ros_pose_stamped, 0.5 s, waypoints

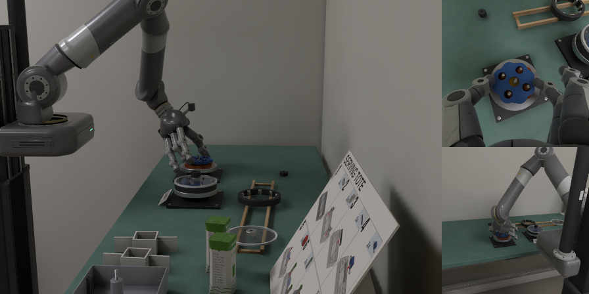R 473 239 69, 58 -27 -76, -41 -91 1, 78, tips 0 -54 176, 30 95 177, 0 47 178, -30 98 175. Base. Camera 640 -1629 519, -5 97 -22, 100 5 0
pose: {position: {x: 0.4734, y: 0.2393, z: 0.0688}, orientation: {x: 0.919, y: -0.195, z: 0.334, w: 0.077}}
gripper: {position: 0.0783}
thumb: {thumb_x: 0.0000, thumb_y: -0.0545, thumb_z: 0.1758}
index: {index_x: 0.0303, index_y: 0.0949, index_z: 0.1765}
middle: {middle_x: 0.0000, middle_y: 0.0471, middle_z: 0.1776}
ring: {ring_x: -0.0303, ring_y: 0.0978, ring_z: 0.1755}
base: {forward: 0.0000, left: 0.0000, turn_left: 0.000}

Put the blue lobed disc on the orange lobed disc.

pose: {position: {x: 0.4734, y: 0.2390, z: 0.0688}, orientation: {x: 0.919, y: -0.198, z: 0.333, w: 0.072}}
gripper: {position: 0.0921}
thumb: {thumb_x: 0.0000, thumb_y: -0.0622, thumb_z: 0.1758}
index: {index_x: 0.0303, index_y: 0.1017, index_z: 0.1726}
middle: {middle_x: 0.0000, middle_y: 0.0567, middle_z: 0.1777}
ring: {ring_x: -0.0303, ring_y: 0.1041, ring_z: 0.1716}
base: {forward: -0.0002, left: 0.0000, turn_left: 0.000}
